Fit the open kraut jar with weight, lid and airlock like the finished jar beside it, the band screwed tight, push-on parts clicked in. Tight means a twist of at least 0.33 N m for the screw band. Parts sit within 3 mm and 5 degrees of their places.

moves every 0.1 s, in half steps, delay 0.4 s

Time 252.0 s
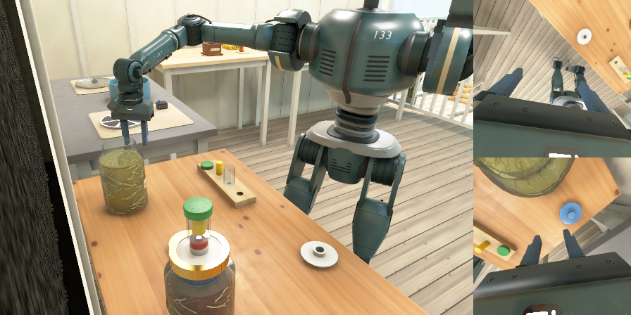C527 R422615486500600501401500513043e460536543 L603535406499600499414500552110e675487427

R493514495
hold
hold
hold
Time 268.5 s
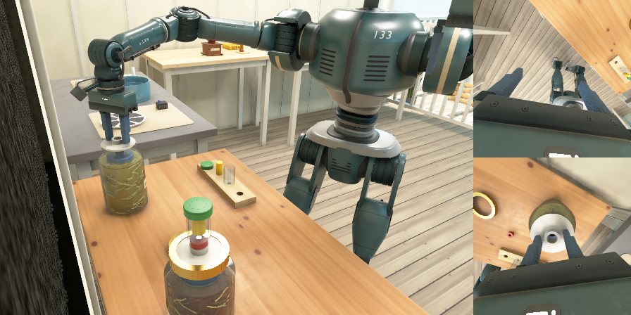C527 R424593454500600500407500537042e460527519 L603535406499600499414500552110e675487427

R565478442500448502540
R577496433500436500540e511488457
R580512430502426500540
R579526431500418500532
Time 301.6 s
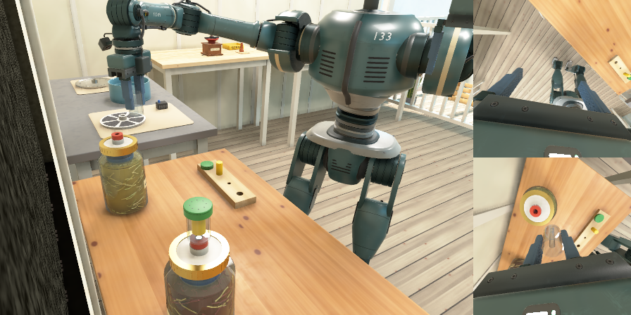C527 R432572456501600500533499594035e460525523 L603535406499600499414500552110e675488427

hold
R500518498
R498532498
R498536500
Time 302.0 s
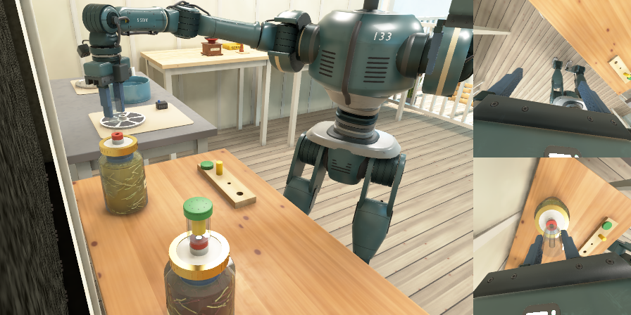C527 R424575454500600500533500594035e460526519 L603535406499600499414500552110e675488427

R500530500
R500528500
R500528500
R500530500
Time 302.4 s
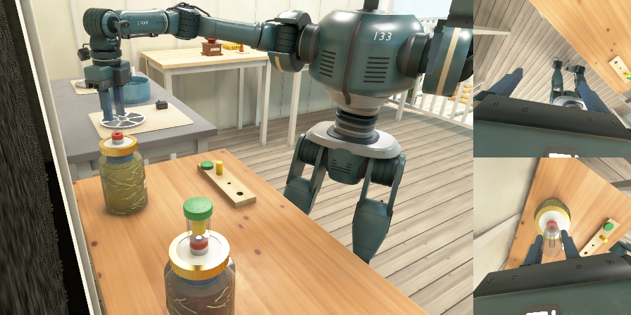C527 R424580453500600500533500594035e460527519 L603535406499600499414500552110e675488427

R500538500
R500540500
hold
hold
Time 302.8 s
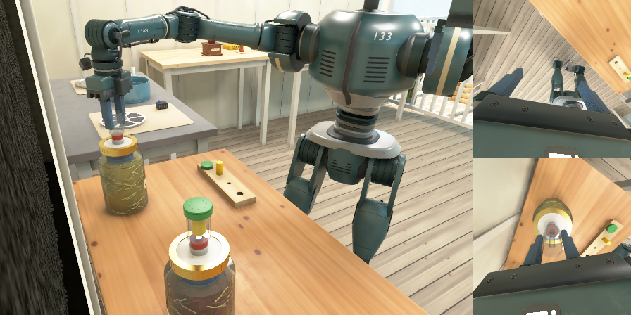C527 R424583453499600500533500594035e460529519 L604535406499600499414500552110e675488427

hold
R498530500
R498518500
R500506500
R500496500
R500494500
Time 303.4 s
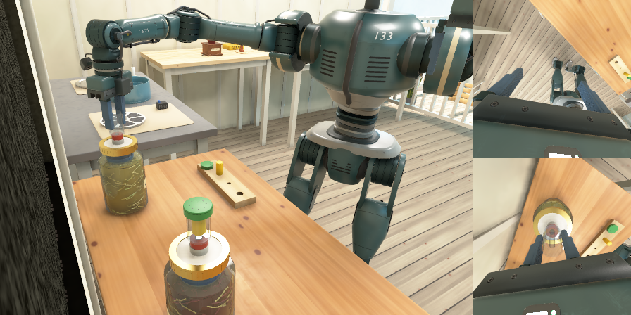C527 R424583453499600500533500594035e460529519 L604535406499600499414500552110e675488427

hold
hold
R500498500
hold
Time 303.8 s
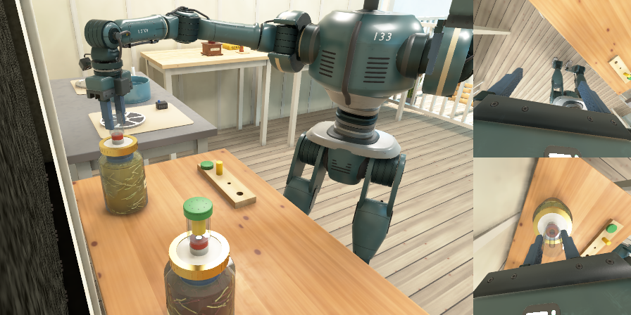C527 R424583453500600500533500594035e460529519 L603535406499600499414500552110e675488427

hold
hold
R500500500
hold
hold
hold
R500500500500500500513
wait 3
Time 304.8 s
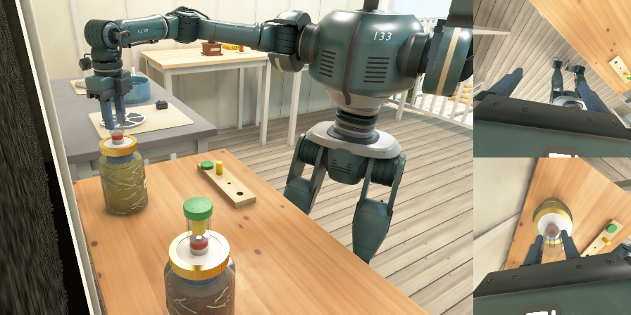C527 R424583453500600500533500594035e460529519 L603535406499600499414500552110e675488427

R500494500
R500472500
R500452500
R500442500
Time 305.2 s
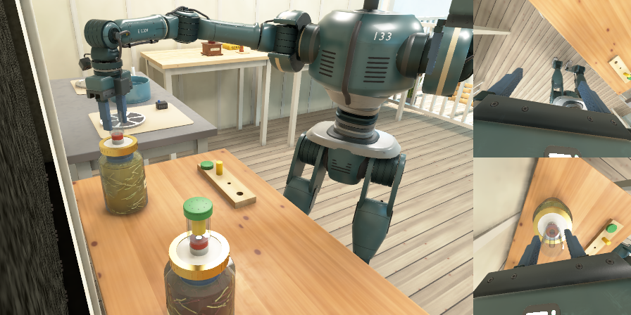C527 R424583453500600500533500594048e460529519 L603535406499600499414500552110e675488427

R505442503500500500495
R519440512
R538438524
R562446539
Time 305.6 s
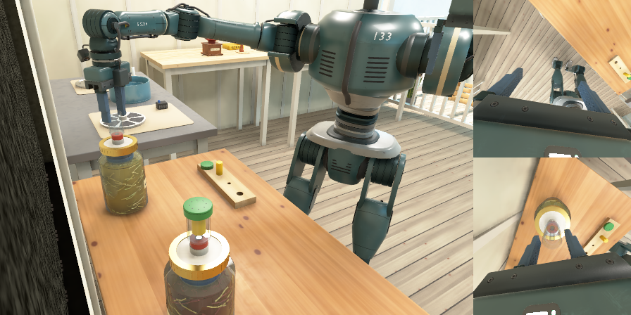C527 R424575453500600500533500594048e460526518 L603535406499600499414500552110e675488427

R579462550
R589488556
R589516556
R586542552
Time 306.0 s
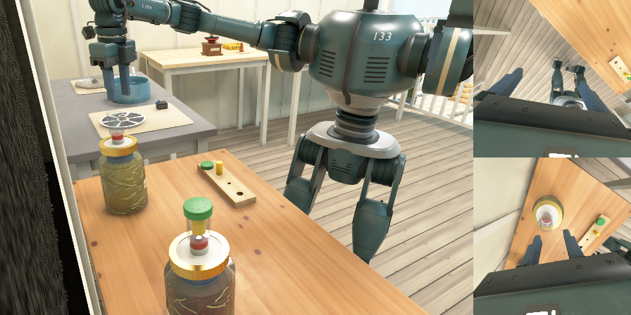C527 R434561459500600500533500594043e460522525 L603535406499600499414500552110e675488427

R579558548
R571572543
R567578540
R564584539
